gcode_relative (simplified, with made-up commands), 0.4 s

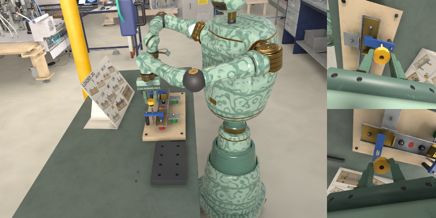R 326 -311 1047, 1 1 -100, 5 100 1, 37. L 440 -113 1026, -2 -1 -100, 87 -49 -1, 37. Base. Camera 879 1043 1693, -34 -79 -50, -89 44 -8

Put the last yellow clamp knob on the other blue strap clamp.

T1 G91 G1 X-2.8 Y-5.6 Z-21.0 A0.0 B-0.4 C2.6 S0.2
T2 G91 G1 X0.1 Y0.2 Z-0.6 A0.0 B0.0 C0.0 S27.3
